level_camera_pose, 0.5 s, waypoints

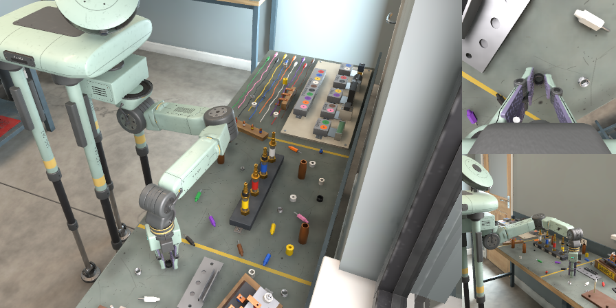R -178 983 702, 0 100 0, -94 0 -35, 19. Base. Camera 1854, 0 64 77, 100 0 0
R456746426500600500406500465019 B500500500

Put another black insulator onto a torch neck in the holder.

R457734427500600500408500462015
